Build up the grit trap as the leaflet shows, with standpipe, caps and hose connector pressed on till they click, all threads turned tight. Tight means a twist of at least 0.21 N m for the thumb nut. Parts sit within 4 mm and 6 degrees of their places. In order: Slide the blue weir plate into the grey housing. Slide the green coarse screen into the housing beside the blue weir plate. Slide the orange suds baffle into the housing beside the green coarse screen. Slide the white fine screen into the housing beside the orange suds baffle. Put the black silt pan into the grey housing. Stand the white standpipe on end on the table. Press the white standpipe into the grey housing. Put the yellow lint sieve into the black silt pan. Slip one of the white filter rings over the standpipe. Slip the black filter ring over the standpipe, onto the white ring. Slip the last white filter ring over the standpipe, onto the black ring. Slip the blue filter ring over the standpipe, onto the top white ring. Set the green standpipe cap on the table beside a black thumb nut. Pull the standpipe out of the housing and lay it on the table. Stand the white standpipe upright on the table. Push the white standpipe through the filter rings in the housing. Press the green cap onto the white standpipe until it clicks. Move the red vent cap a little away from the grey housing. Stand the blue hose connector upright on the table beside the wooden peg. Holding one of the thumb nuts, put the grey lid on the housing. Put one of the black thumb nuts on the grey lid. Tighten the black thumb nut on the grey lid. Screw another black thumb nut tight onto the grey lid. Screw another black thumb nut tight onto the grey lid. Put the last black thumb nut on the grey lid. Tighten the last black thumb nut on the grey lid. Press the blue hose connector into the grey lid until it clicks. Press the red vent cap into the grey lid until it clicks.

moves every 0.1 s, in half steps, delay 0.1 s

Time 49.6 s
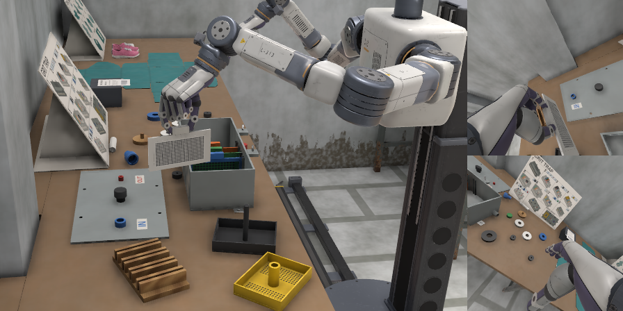C524 R510635763500600500402500481096t515488623i521606624m504606625r487607622l472604602e588644788 L473624573500600499589500546021t515478624i516429625m507455563r490458556l478458551e564595539

L518484603502504499500
L519494605500504500500e466490534
L518502603500504500500e466490537
L519510605502504499500e461492547
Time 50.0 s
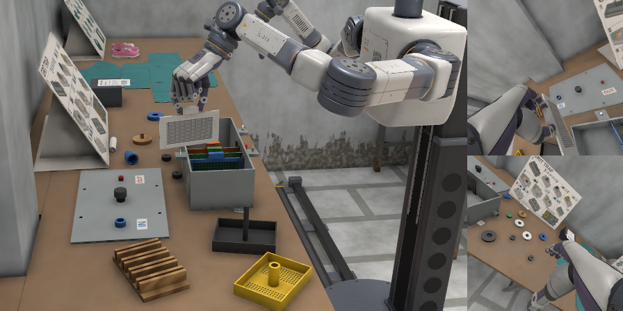C524 R510635763500600500402500481096t515488623i521606624m504606625r487607622l472604602e588644788 L477621595500600499590500543021t515478624i516429625m507455563r490458556l478458551e557592546

L518520601502504499500
L517524599500504500500
L518528601500504500500
L518530601502504499500
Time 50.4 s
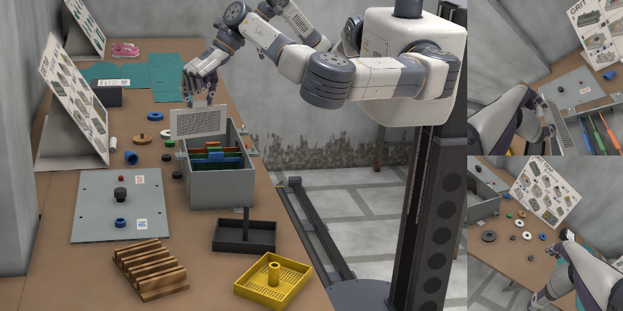C524 R510635763500600500402500481096t515488623i521606624m504606625r487607622l472604602e588644788 L481626617500600500591500541021t515478624i516429625m507455563r490458556l478458551e549592556

L517530599502504499500e466502561
L517530599500504500500e465504570
L517526593500504500500e469508569
L516528586
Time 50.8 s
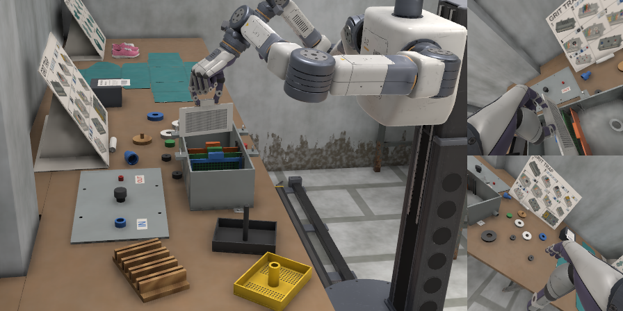C524 R510635764500600500402500481096t515488623i521606624m504606625r487607622l472604602e588644788 L485632639501600500592500538021t515478624i516429625m507455563r490458556l478458551e541594570

L512524563500502500500
L507520539500502500500
L502510514
L501504504
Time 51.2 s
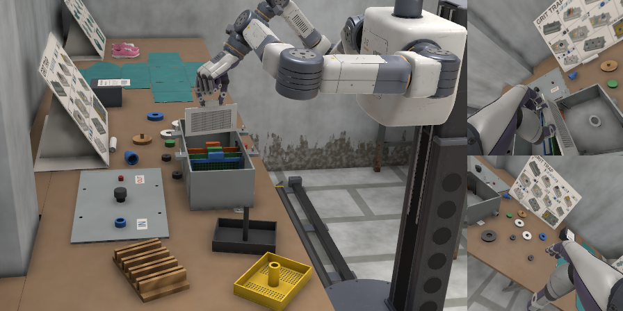C524 R510635764500600500402500481096t515488623i521606624m504606625r487607622l472604602e588644788 L487637651501600500593499537021t515478624i516429625m507455563r490458556l478458551e537597581

hold
Lt503475493r500499500
hold
hold
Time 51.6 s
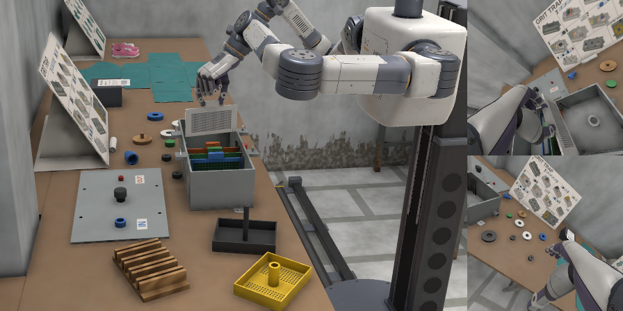C524 R510635764500600500402500481096t515488623i521606624m504606625r487607622l472604602e588644788 L487637651501600500593499537021t516478624i516429625m507455563r490457556l478458551e537597581

hold
L500500500499496498500
L498502501497494500500
L498506501497496500500
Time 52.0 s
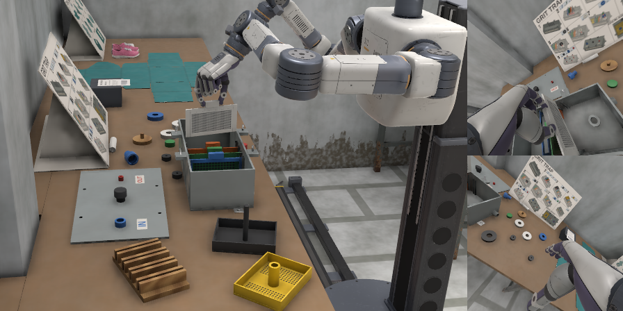C524 R510635763500600500402500481096t515488623i521606624m504606625r487607622l472604602e588644788 L487637651501600499592499538021t516478624i516429625m507455563r490457556l478458551e537597581

L500508500
L500510500500502500500
L500510500500508500500
L500508500500516500500
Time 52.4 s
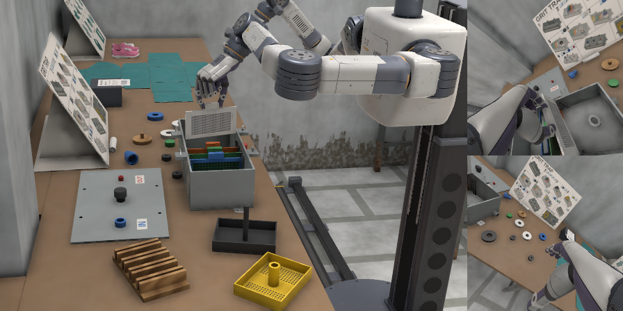C524 R510635763500600500402500481096t515488623i521606624m504606625r487607622l472604602e588644788 L487639651501600498593499537021t516478624i516429625m507455563r490457556l478458551e537598582

L500506500500520500500
L502506499500522500500
L500504500500520500500
L500504500500516500500
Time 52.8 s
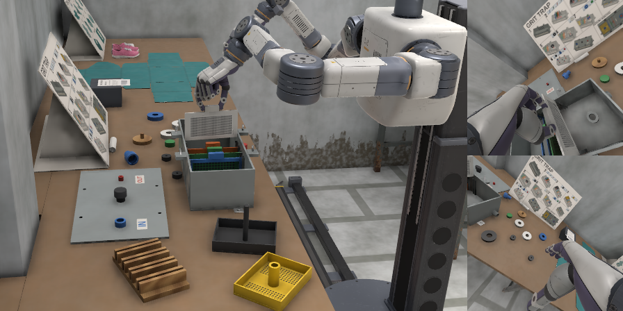C524 R510635763500600500402500481096t515488623i521606624m504606625r487607622l472604602e588644788 L487641651501600498597499524021t516478624i516429625m507455563r490457556l478458551e537599579

L500506500500510500500
L500506500
L500506500
L500506500
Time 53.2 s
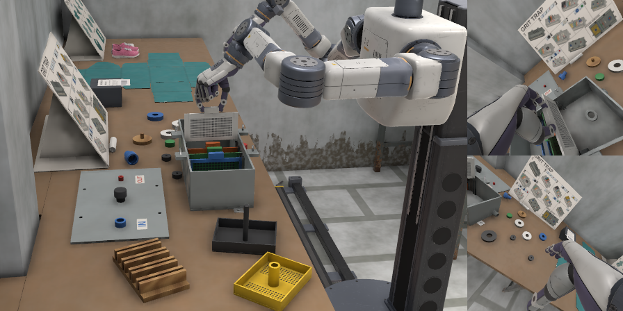C524 R510635763500600500402500481096t515488623i521606624m504606625r487607622l472604602e588644788 L487642651501600498598499518021t516478624i516429625m507455563r490457556l478458551e538600577

L500508500
L500508500e500500500
L500508500e500498500
L500508500e500498500
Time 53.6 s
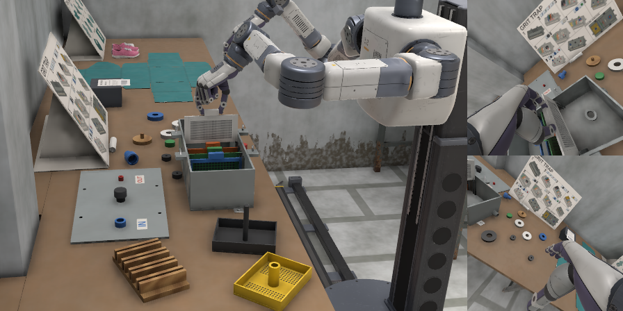C524 R510635763500600500402500481096t515488623i521606624m504606625r487607622l472604602e588644788 L487644651501600498598499518021t516478624i516429625m507455563r490457556l478458551e538600577

L500510500
L500510500
L500510500
hold
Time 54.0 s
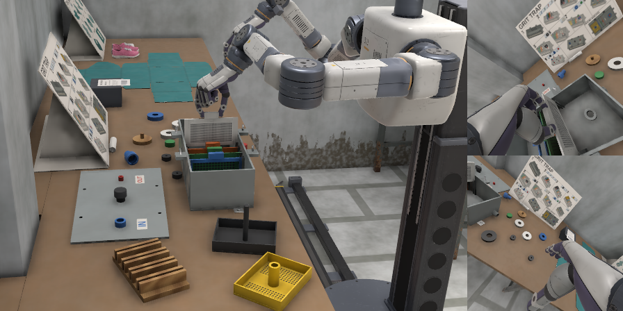C524 R510635763500600500402500481096t515488623i521606624m504606625r487607622l472604602e589644788 L487646651501600498598499518021t516478624i516429625m507455563r490457556l478458551e538601577

hold
hold
L500516500
L500534500
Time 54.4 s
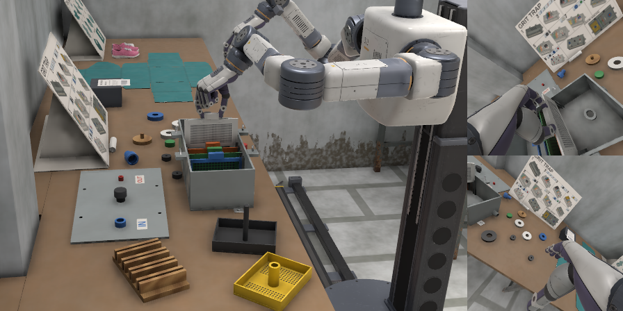C524 R510635764500600500402500481096t515488623i521606624m504606625r487607622l472604602e589644788 L487647651501600498598499518021t516478624i516429625m507455563r490457556l478458551e538602577

L500548500
L500554500
L500554500
L500548500
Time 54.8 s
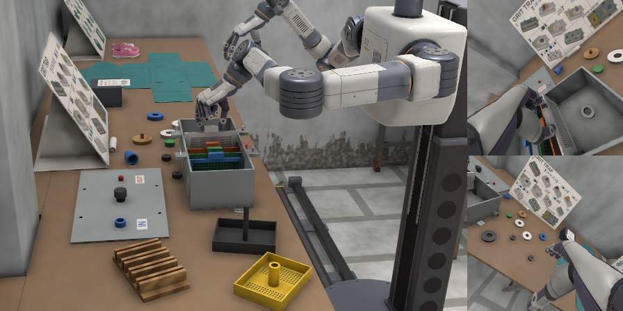C524 R510635763500600500402500481096t515488623i521606624m504606625r487607622l472604602e589644788 L487658651501600498598499518021t516478624i516429625m507455563r490457556l478458551e538608577

L502536499
L500524500e502508499
Le500500500
L500502500
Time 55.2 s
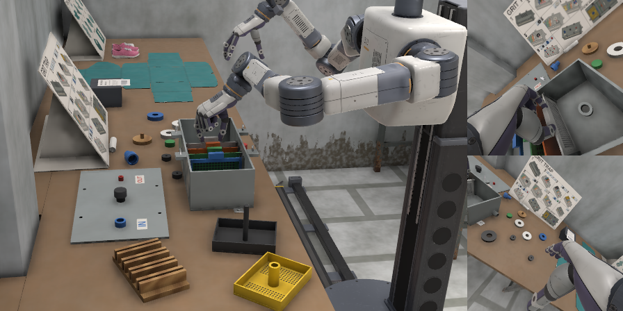C524 R510635763500600500402500481096t515488623i521606624m504606625r487607622l472604602e589644788 L487664651501600498598499518021t516478624i516429625m507455563r490457556l478458551e539611577

hold
hold
Lt502481495i501519495
Lt501493499i501506499
Lt500501500i500499500
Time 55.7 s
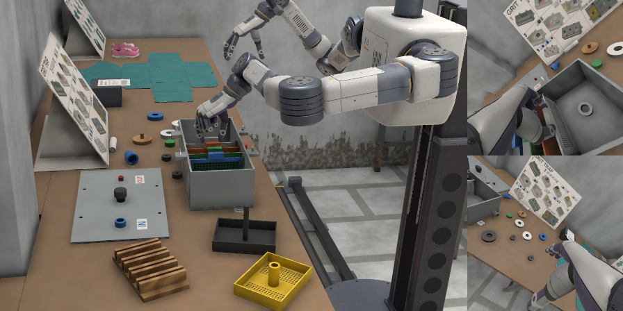C524 R510635763500600500402500481096t515488623i521606624m504606625r487607622l472604602e589644788 L487664651501600498598499518021t516478624i516429625m507455563r490457556l478458551e539611577

Lt500503500i501497500
Lt500505500i500496500
Lt500506500i500494500m500501505r500502503l501502502
Lm500501506r500501503l501502506
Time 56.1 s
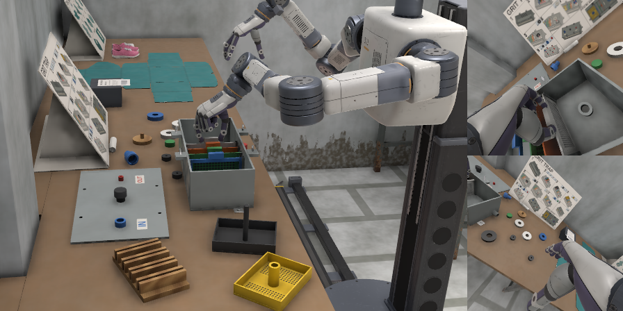C524 R510635763500600500402500481096t515488623i521606624m504606625r487607622l472604602e588644788 L487664651501600498598499518027t515482624i516425625m507455563r490457556l478458551e539611577

Lt499502500i499497500m500500506r500502506l500501504
Lm500500506l500501503
Lm500501505l500500502
Lr500500502
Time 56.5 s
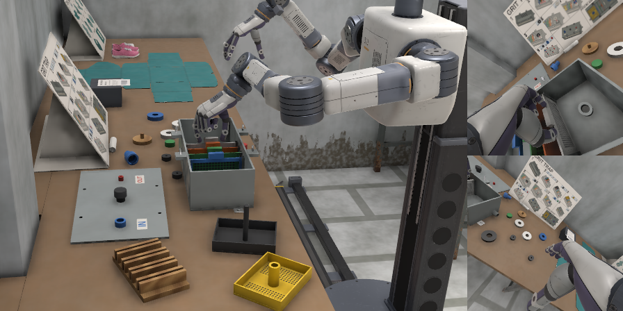C524 R510635763500600500402500481096t515488623i521606624m504606625r487607622l472604602e589644788 L487664651501600498598499518032t515486624i515421625m507456570r490459562l478460556e539611577

Lr500500502l500500502
Lm500500501r500500502
Lr500500502l500500502
hold
Ll501500501
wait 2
L500484500
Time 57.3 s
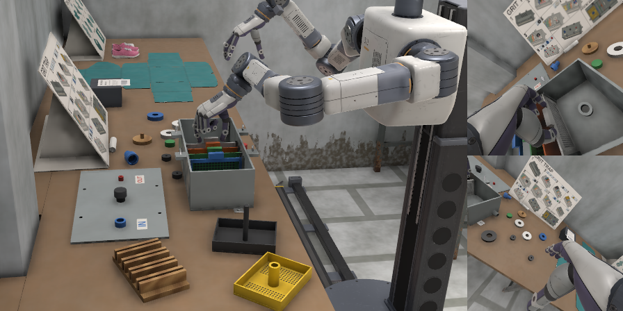C524 R510635763500600500402500481096t515488623i521606624m504606625r487607622l472604602e589644788 L487664651501600498598499518032t515486624i515421625m507457574r490459566l479461560e539611577

L500468500
L500464500
L500468500
L500482500
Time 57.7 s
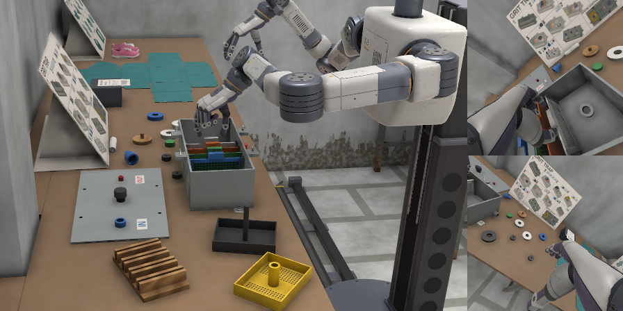C524 R510635763500600500402500481096t515488623i521606624m504606625r487607622l472604602e589644788 L487658651501600498598499518032t515486624i515421625m507457574r490459566l479461560e538607577

L500494500
hold
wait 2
Lt500503501i501496501m499500504
Lt500511502i503487502m499496522
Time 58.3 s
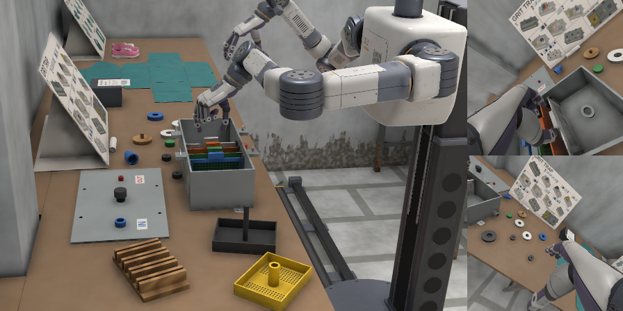C524 R510635763500600500402500481096t515488623i521606624m504606625r487607622l472604602e589644788 L487656651501600498598499518032t515486624i515421625m507457574r490459566l479461560e538607577

Lt500520500i505480500m498475542
Lt501522498i506482499m499451544
Lt501516497i506486497m499443527
Lm502463508
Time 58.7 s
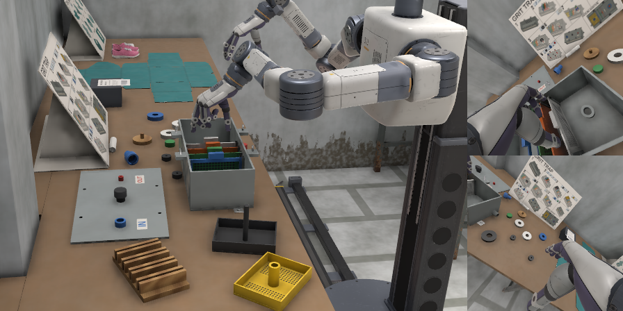C524 R510635763500600500402500481096t515488623i521606624m504606625r487607622l472604602e589644788 L487656651501600498598499518071t515504625i520401626m504434617r490459566l479461560e538607577

Lt500503499m502481500
hold
hold
hold
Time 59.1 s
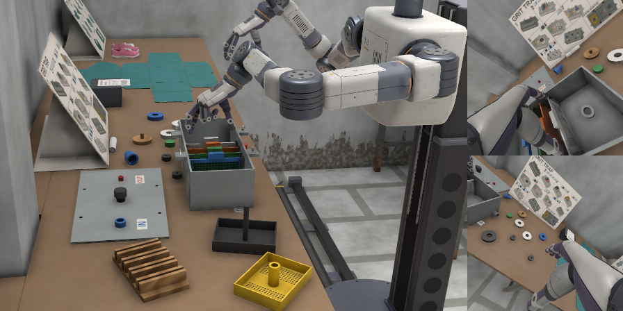C524 R510635763500600500402500481096t515488623i521606624m504606625r487607622l472604602e589644788 L487656651501600498598499518096t515512623i523398626m506395625r490459566l479461560e538607577

hold
L504486489500502500500t500487502i500506500m500509500
L508474472500506500500t500483502i500509500m500512500
L514478440500514500500t500485501i500509500m500512500e528484431
L521492411500522500500t500490499i501509499m500512500e547492401
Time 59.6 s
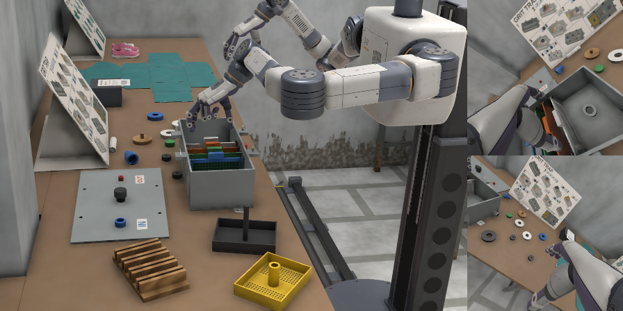C524 R510635764500600500402500481096t515488623i521606624m504606625r487607622l472604602e589644788 L488654648501600498599499516084t515502625i523404626m506401625r490459566l479461560e539606574

L526500396502526499500t499490499i501510499m500512500e564494387
L528502394503526500500t499487500i500510500m500512500
L527500397501524502500t500487500i500513500m500512500
L526500396500524500500t500489500i500512500m500512500
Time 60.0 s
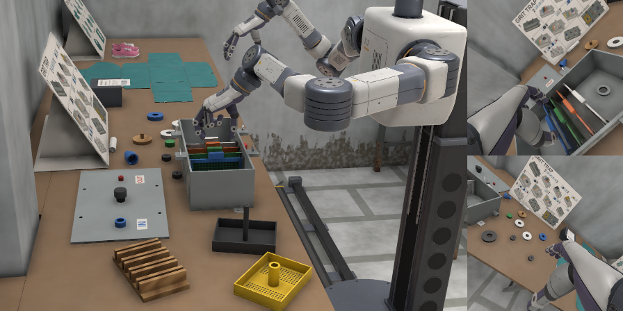C524 R510635763500600500402500481096t515488623i521606624m504606625r487607622l472604602e588644788 L493653625500600499600500496053t515485624i524418625m506418625r490459566l479461560e557605546

L526500398502526499500t500491500i500512500m500512500
L528500394502526499500t500499500i500501500m500501500e598494426
L528500394500524500500t501491498i499505499m500504499r500500498l500500498e598490436
L526502396500524500500t501500500i500501500m500501500r500501500l500501500e593490449
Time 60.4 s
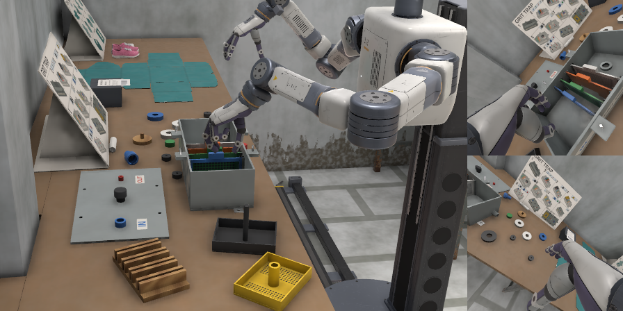C524 R510635763500600500402500481096t515488623i521606624m504606625r487607622l472604602e589644787 L499653602500600499597500478034t515477624i524428625m506428625r490459566l479461560e578604530

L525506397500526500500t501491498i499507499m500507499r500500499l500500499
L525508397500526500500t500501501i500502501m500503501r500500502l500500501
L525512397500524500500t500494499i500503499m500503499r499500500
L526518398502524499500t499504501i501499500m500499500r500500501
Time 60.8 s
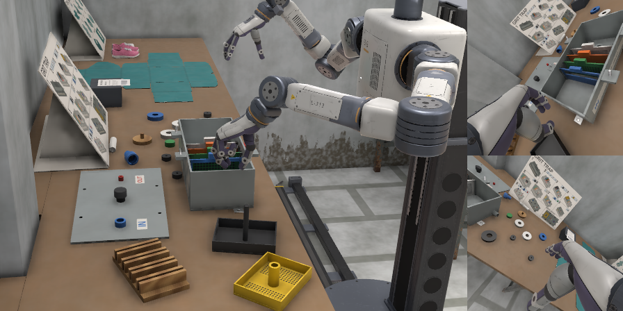C524 R510635764500600500402500481096t515488623i521606624m504606625r487607622l472604602e588644788 L505654580500600499592500460023t516471624i523433625m506433625r490460565l479461559e597604522

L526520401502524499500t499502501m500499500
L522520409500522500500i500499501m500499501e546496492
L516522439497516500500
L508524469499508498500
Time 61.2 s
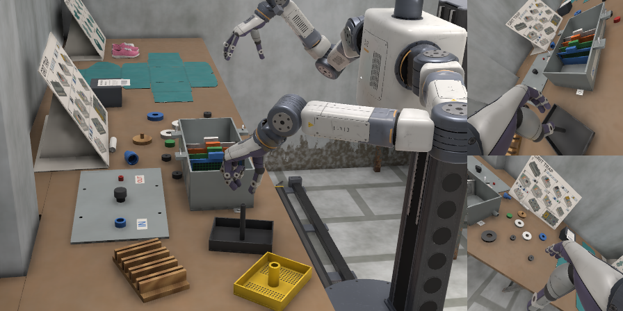C524 R510635763500600500402500481096t515488623i521606624m504606625r487607622l472604602e589644787 L510658560500600500584500446026t515473625i524433625m506432625r490460566l479461559e607604520

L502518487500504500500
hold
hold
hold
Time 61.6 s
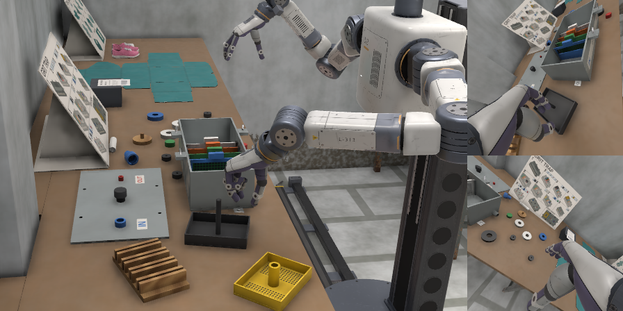C524 R510635763500600500402500481096t515488623i521606624m504606625r487607622l472604602e589644787 L510661557500600500582500443026t515473625i524433626m506433625r490460566l479461559e607605520

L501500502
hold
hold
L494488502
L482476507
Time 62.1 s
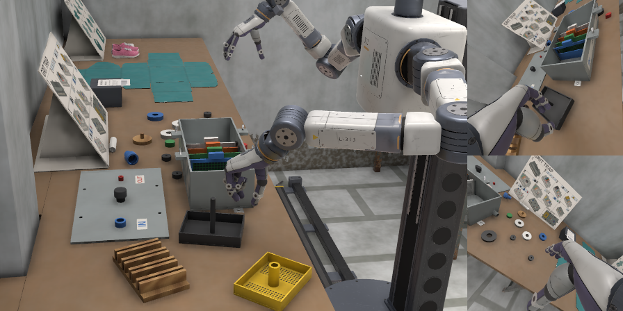C524 R510635763500600500402500481096t515488623i521606624m504606625r487607622l472604602e589644787 L511661558500600500582500443026t515473625i524433626m506433625r490460566l479461559e607605520

L458482518
L434496528500502500500
L424504531
L431508528
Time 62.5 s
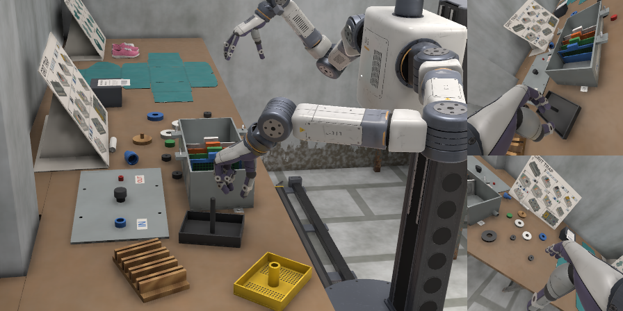C524 R510635763500600500402500481096t515488623i521606624m504606625r487607622l472604602e589644788 L500658562500600500582500442026t515473625i523433626m506433625r490460566l479461559e594606523

L458514518
L479518510500500500500
L493514504
hold
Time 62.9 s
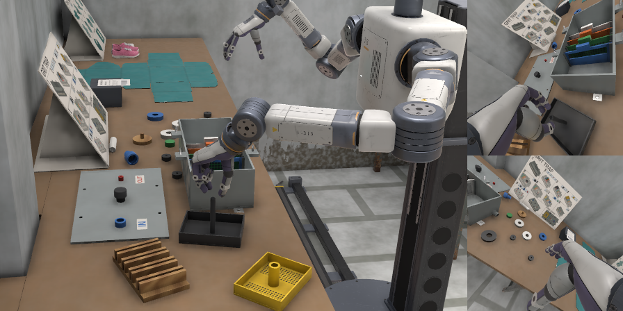C524 R510635764500600500402500481096t515488623i521606624m504606625r487607622l472604602e589644788 L492661565500600500582500442026t515473625i523433626m506433625r490460566l479461559e588607525

hold
hold
hold
L500510497t500494500i500505500m500505500
L499522498
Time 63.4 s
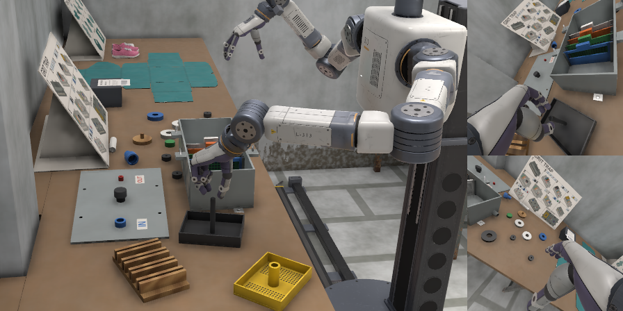C524 R510635764500600500402500481096t515488623i521606624m504606625r487607622l472604602e589644787 L492661565500600500582500442026t515473625i523433626m506433625r490460566l479461559e588607525

L499528498t500494500i500506500m500505500
L500526500t500495500i500506500m500505500e500500500
L500516500t500495500i500506500m500505500
Lt500495500i500506500m500505500
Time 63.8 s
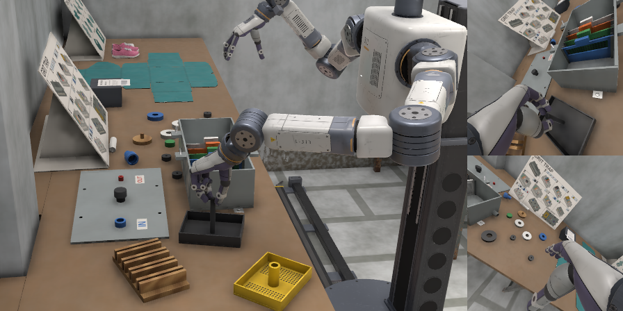C524 R510635763500600500402500481096t515488623i521606624m504606625r487607622l472604602e588644788 L492667565500600500582500442011t515466625i524441626m506440626r490460566l479461559e587608526

Lt500500499i500506500m500505500
Lm500506500
Lt500495499i500503499m500501499
Lt501488497i499502498m500501498r500500499l500500499
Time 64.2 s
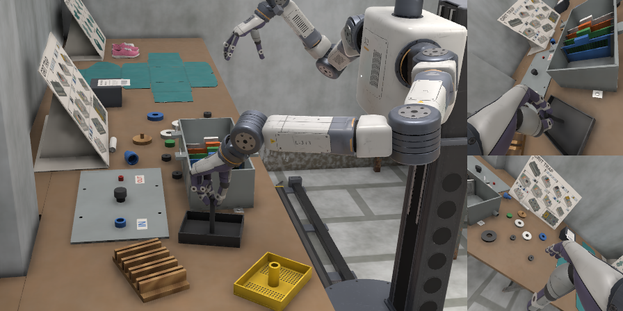C524 R510635764500600500402500481096t515488623i521606624m504606625r487607622l472604602e588644788 L491667565500600500582500442006t515466624i524446626m506445626r490460566l479461559e587608526

Lt502483496i499503498m500502498r500500497l501500497
Lt502485495i498505497m499505497
Lt501488496i498507497m499507497r500500497l501499497
Lr500500497l501500497
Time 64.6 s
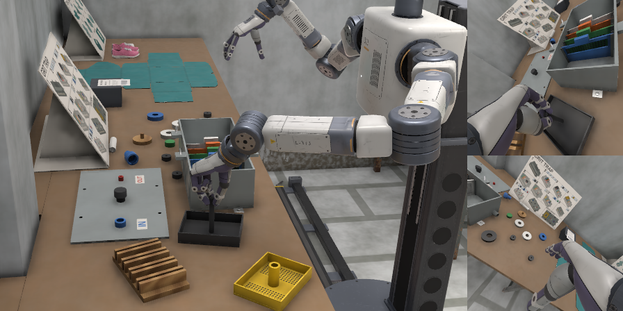C524 R510635763500600500402500481096t515488623i521606624m504606625r487607622l472604602e588644788 L492667565500600500582500442003t515462624i524444626m506443625r490460563l479461557e587608526

L500496500l500500498
L500478500r500500497l500500498
L500456500
L501432502r500499497l500499498
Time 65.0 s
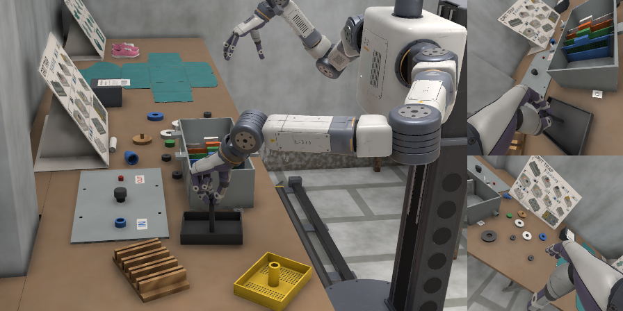C524 R510635763500600500402500481096t515488623i521606624m504606625r487607622l472604602e588644788 L492665565500600500582500442002t515461624i524445625m506443625r490460560l479461554e587608525

L501418504
L500412516500498500500
L499412530500496500500i499507498r499499498l500499499
L502416548500492500500e487466506
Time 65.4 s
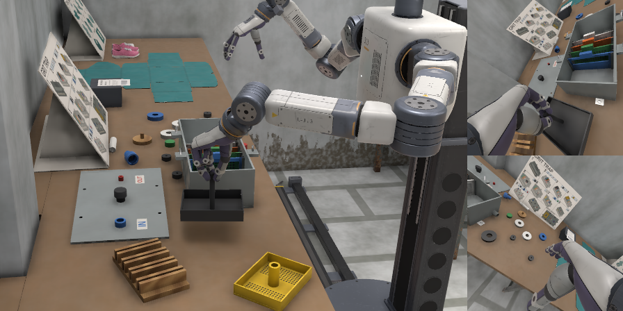C524 R510635763500600500402500481096t515488623i521606624m504606625r487607622l472604602e588644788 L492649566500600500582500443002t515461624i524445625m506443625r491459558l479460552e588603525

L504426563500490500500e481464509
L505436580500486500500
L505452591500484497500r500498499l500499499
L504476600502484499500
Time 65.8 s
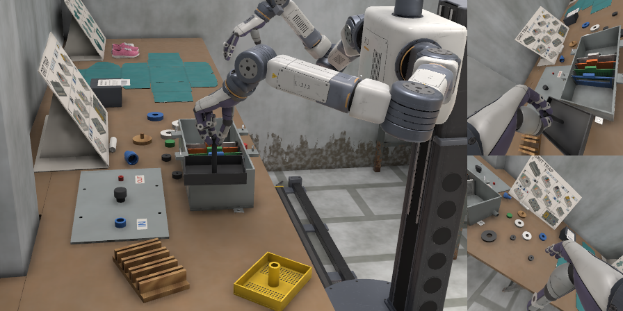C524 R510635763500600500402500481096t515488623i521606624m504606625r487607622l472604602e589644788 L493632582500600500587500451002t515461624i524446625m506443625r490458556l478459551e581595528

L504502600500484500500
L506524595500484500500e454488529
L505532585500484500500
L503530558500488500500
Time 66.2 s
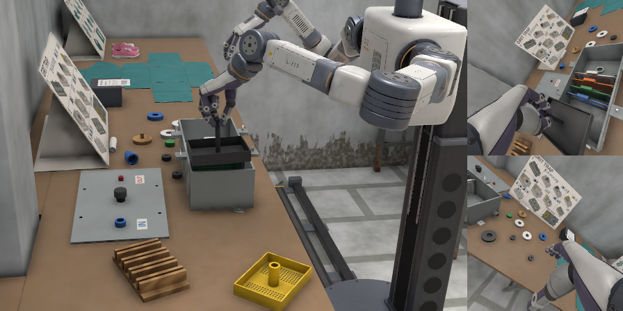C524 R510635763500600500402500481096t515488623i521606624m504606625r487607622l472604602e588644788 L494634602500600500592499461002t515461624i524446625m506443625r490457555l478458551e572593534

L502524536
L502514514
hold
hold
